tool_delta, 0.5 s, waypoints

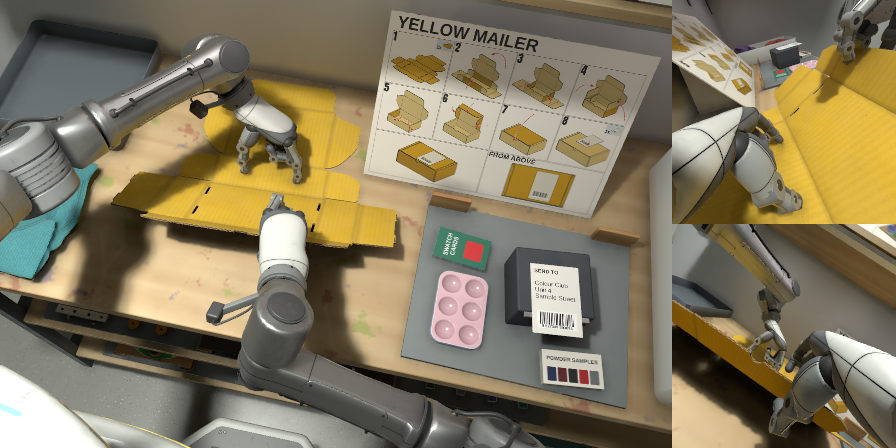R -76 864 402, -3 89 45, 5 -45 89, 27, tips 15 21 122, 17 81 123, 7 47 80, -11 43 71. L -102 950 565, -7 93 -36, -99 -1 16, 55, tips 11 -2 134, 16 -99 136, 7 -47 80, -11 -44 71. Base. Camera 969, 2 90 44, 100 -2 0

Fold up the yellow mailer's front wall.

R494441549493494510499t500500500i500501500m500500499r500501500 L497502514501501501485t501495501i500501499m500500500r500500500 B500500500
